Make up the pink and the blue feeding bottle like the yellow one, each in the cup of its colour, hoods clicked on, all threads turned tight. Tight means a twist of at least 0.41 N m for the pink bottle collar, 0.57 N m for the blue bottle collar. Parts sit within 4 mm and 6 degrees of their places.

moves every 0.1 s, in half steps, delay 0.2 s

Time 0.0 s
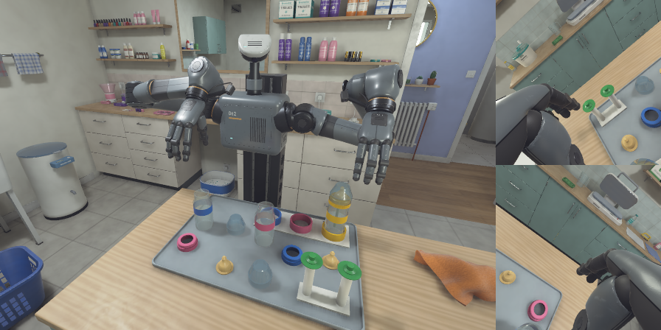C526 R462569406500600500462500408096t517487622i529606624m506607625r482607621e398544478 L572572383500600500538500592096t517513622i529394623m506393625r482393621e624582459

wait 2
Lr501511501
Lr504542495
Lr505564468
Lr504554450
Lr501527455
hold
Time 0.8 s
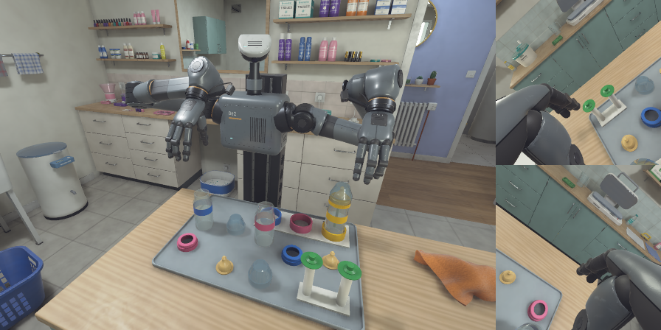C526 R462569406500600500462500408096t517487622i529606624m506607625r482607621e398544478 L572572383500600500538500592096t517513622i529394623m506393625r487447606e624582459

Lr500501492
Lr500500495
Lr500499496
Rr501490501
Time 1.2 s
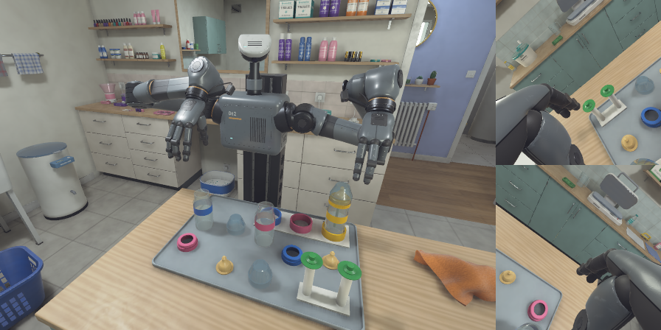C526 R462569406500600500462500408096t517487622i529606624m506607625r482607621e398544478 L572572383500600500538500592096t517513622i529394623m506393625r487461570e624582459

Rr504458495
Rr505436468
Rr504446448
Rr501474452
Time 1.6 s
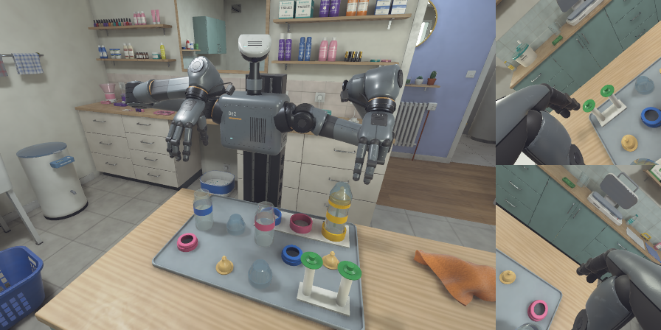C526 R462569406500600500462500408096t517487622i529606624m506607625r483593622e398544478 L572572383500600500538500592096t517513622i529394623m506393625r487460567e624582459

hold
Rr500500492
Rr500500497
R500498500 L500496500
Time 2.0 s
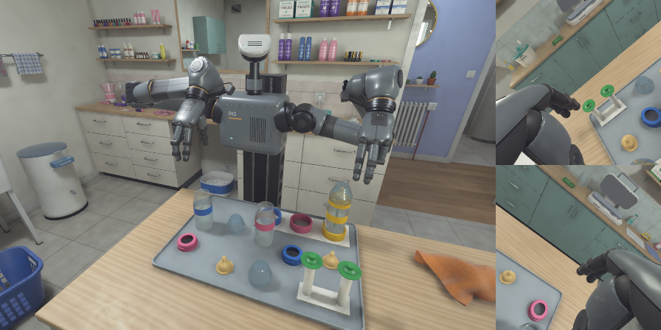C526 R462569406500600500462500408096t517487622i529606624m506607625r487540569e398544478 L572572383500600500538500592096t517513622i529394623m506393625r487460567e624582459

R500490500e500490500 L500490500e500490500
R500478500e500478500 L500480500e500480500
R500468500e500468500 L500470500e501470502
R499462503e500462500 L499460503e500462500
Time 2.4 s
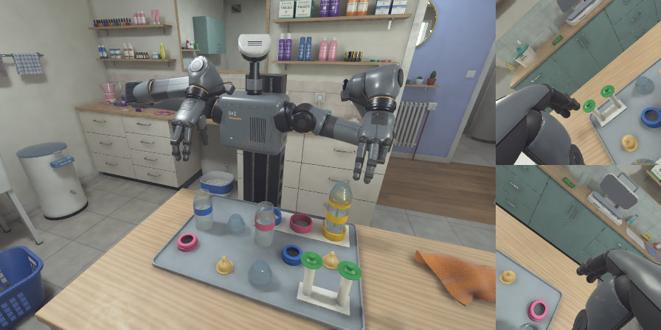C526 R462568405500600500462500408096t517487622i529606624m506607625r487540567e398543478 L572571383500600500538500592096t517513622i529394623m506393625r487460567e624582459

R499454503e500456500 L499452503e499454498
R500446500e502452499 L500444500e500450496
R500450500e502454499 L500450500e501452497
R500458500e500458500 L500458500e500458500
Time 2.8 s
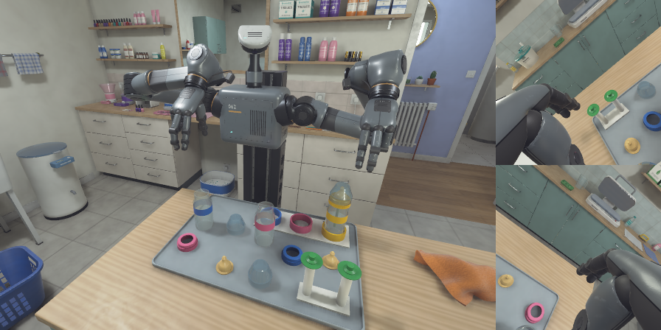C526 R462558406500600500462500408096t517487622i529606624m506607625r487540567e398533478 L572561383500600500538500592096t517513622i529394623m506393625r487460567e624571459

R500456500e500458500 L500458500e500458500
R500458500e500460500 L500458500e500460500
R500460500e500460500 L500462500e500460500
R500460500e500460500 L500460500e500460500
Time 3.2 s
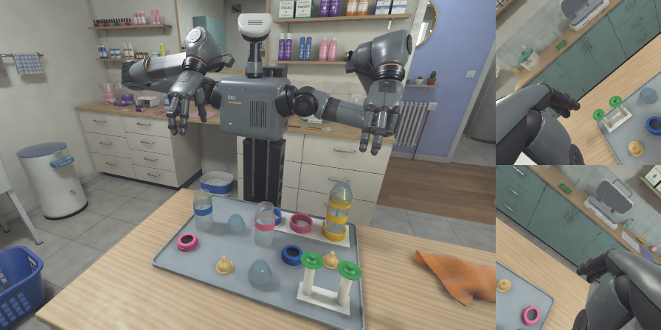C526 R462548406500600500462500408096t517487622i529606624m506607625r487540567e398524478 L572551383500600500538500592096t517513622i529394623m506393625r487460567e624561458

R500460500e500460500 L500460500e500460500
R500462500e500462500 L500460500e500460500
R498464501e500464500 L500464500e500464500
R498462501e500462500 L500464500e500464500
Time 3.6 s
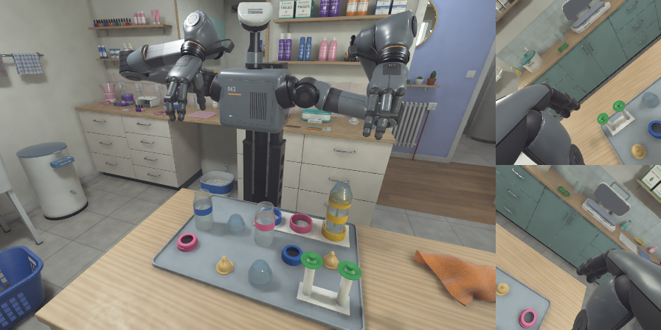C526 R462539406500600500462500408096t517487622i529606624m506607625r487540567e398515478 L572542383500600500538500592096t517513622i529394623m506393625r487460567e624553458

R500462500e500462500 L498464501e501462502
R500464500e500464500 L498464501e501464502
R500466500e500464500 L501464502e500464500
R500464500e500462500 L500462500e500464500
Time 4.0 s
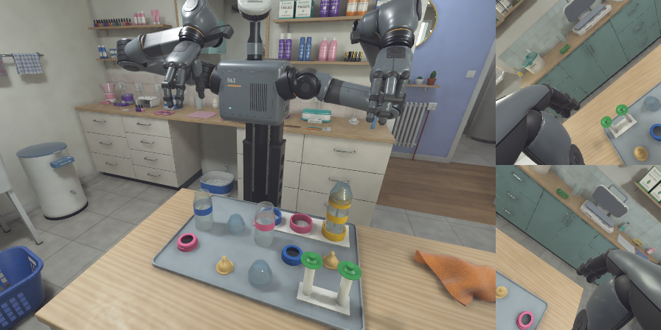C526 R462531406500600500462500408096t517487622i529606624m506607625r487540567e398507478 L572534383500600500538500592096t517513622i529394623m506393625r487460567e624545459

R500462500e500462500 L500462500e500462500
R500460500e500462500 L500462500e500462500
R500460500e500462500 L500462500e500462500
R501462502e500462500 L500462500e500462500
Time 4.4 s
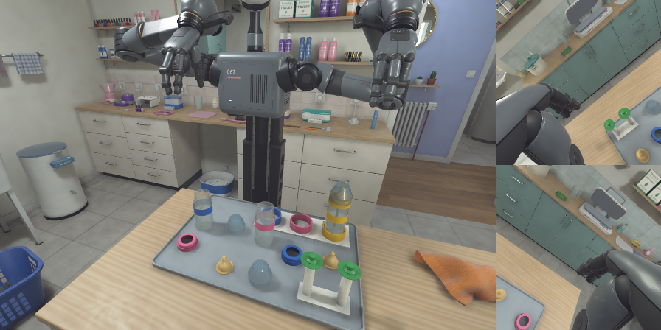C526 R462524405500600500462500408096t517487622i529606624m506607625r487540567e398499478 L572526383500600500538500592096t517513622i529394623m506393625r487460567e624537459

R501464502e500464500 L500462500e500464500
R498466501e498466501 L501464502e500466500
R498468501e498466501 L498468501e499468503
R500476500e498468501 L498476501e500470504
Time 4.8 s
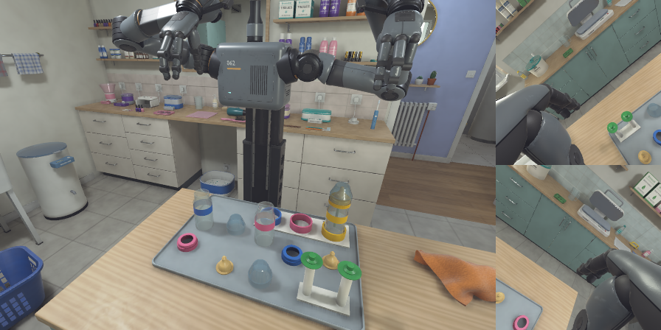C526 R462516406500600500462500408096t517487622i529606624m506607625r487540567e398491478 L572518383500600500538500592096t517513622i529394623m506393625r487460567e624529459

R500486500e498480501 L500486500e500482504
hold
hold
hold
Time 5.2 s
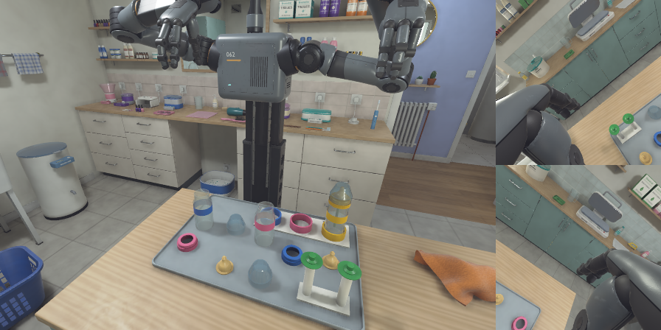C526 R462511406500600500462500408096t517487622i529606623m506607625r487540567e397487479 L572514383500600500538500592096t517513622i529394623m506393625r487460567e624525459

hold
hold
B500500503
B500500516
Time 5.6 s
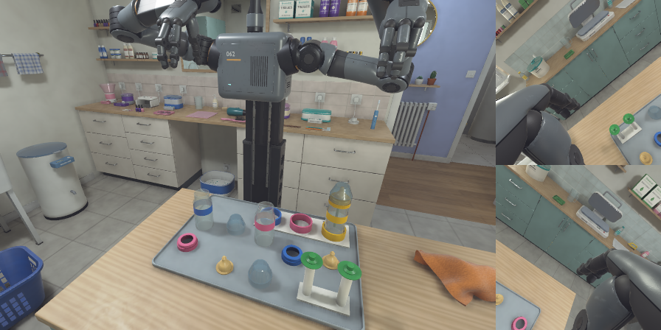C526 R462511406500600500462500408096t517487622i529606623m506607625r487540567e398487479 L572514383500600500538500592096t517513622i529394623m506393625r487460567e624525459

B500500535
R504500500 L505500502 B500500551
R509498500 B500500554
R509498500 B500500545
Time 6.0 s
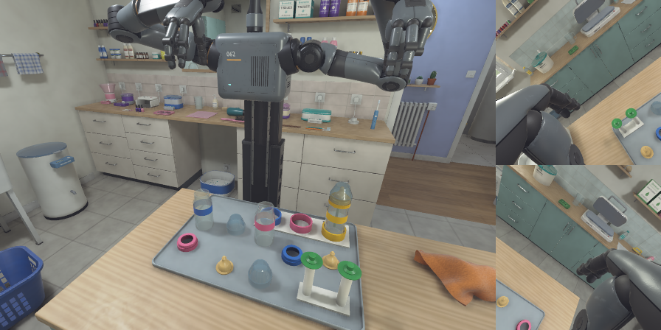C526 R468511403500600500468500405096t517487622i529606623m506607625r487540567e399487474 L580514387500600500532500595096t517513622i529394623m506393625r487460567e626525464

B500500528
hold
R487500501 L486496499
hold
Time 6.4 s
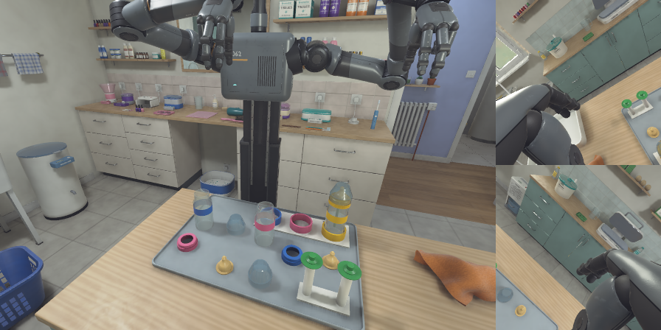C526 R485511398500600500479500402096t517487622i529606623m506607625r487540567e408487458 L598514396499600500521501598096t517513622i529394623m506393625r487460567e633525481

hold
hold
hold
hold
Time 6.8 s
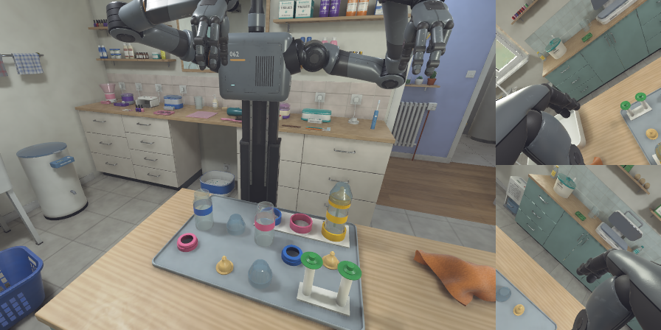C526 R482511398500600500478500402096t517487622i529606623m506607625r487540567e407487459 L595514395500600500522500598096t517513622i529394623m506393625r487460567e633525479

hold
hold
hold
L484518500500508500500t500495501i500504501m500505500
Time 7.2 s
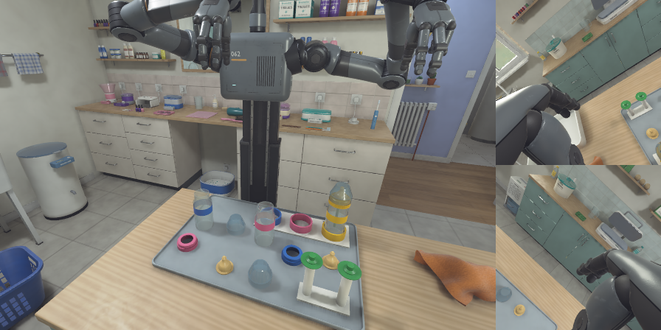C526 R483511399500600500478500402096t517487622i529606623m506607625r487540567e407487459 L595514396500600500522500598096t517513622i529394623m506393625r487460567e633525479

L465538499500518500500t500490502i499510501m500511500
L446554498500528500500t500487502i499508501m500512500
L435564498500534500500t500495501i499505500m500505500
L427570497500536500500i500504500m500505500
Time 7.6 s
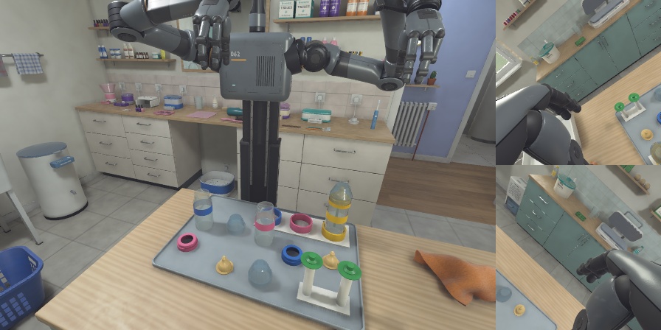C526 R483511399500600500479500402096t517487622i529606624m506607625r487540567e407487459 L589521395500600500533500594086t517505623i528403625m506402625r487460567e632528480

L427570497500536500500m500503500
L427570497500536500500i500503500
L430570498501536502500t500499499
L430570498501536502500t500497500
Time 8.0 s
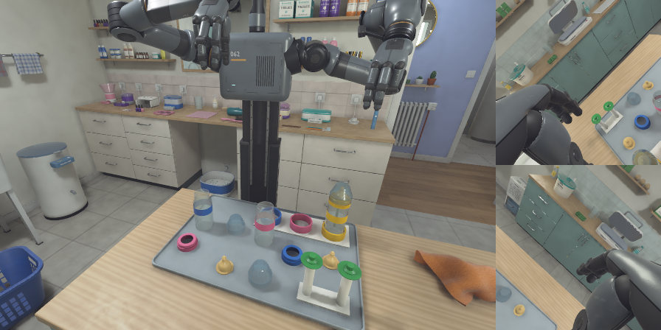C526 R483511399500600500479500402096t517487622i529606624m506607625r487540567e407487459 L573536395501600500557500582081t517504624i528406625m506407625r487460567e631531479

L429570496498536501500t500496500
L429568496498536501500t500495501i500503500m500503500r500500499
L427570497501536502500t500499500i500501500m500499500r500501500
L429570496500536500500t500497500i500502500m500502500r500500499
